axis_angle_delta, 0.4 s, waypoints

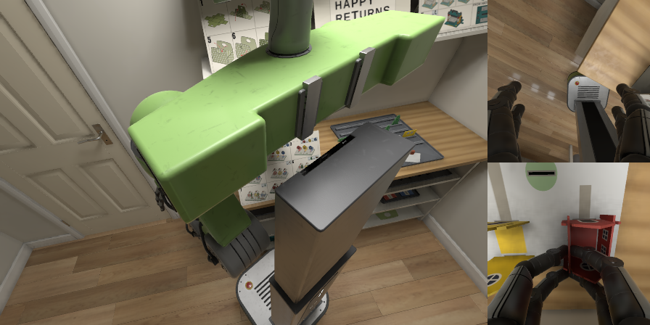R 607 -249 48, 1 4 -100, 40 92 4, 0, tips 19 -6 146, 18 7 146, -18 5 146, -18 -6 146. L 404 219 219, 0 0 -100, 0 -100 0, 126, tips 18 74 147, 18 -74 147, -18 -74 147, -18 74 147. Base. Camera -213 259 932, 59 -36 -73, -61 -79 -10

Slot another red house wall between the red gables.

right position: -0.1 0.0 -0.1; gripper: 0.3; thumb: 0.0 -0.3 0.0; index: 0.0 0.3 0.0; middle: 0.0 0.4 0.0; ring: 0.0 -0.3 0.0
left position: 0.0 0.0 0.0
base: 0.0 0.0 0.0
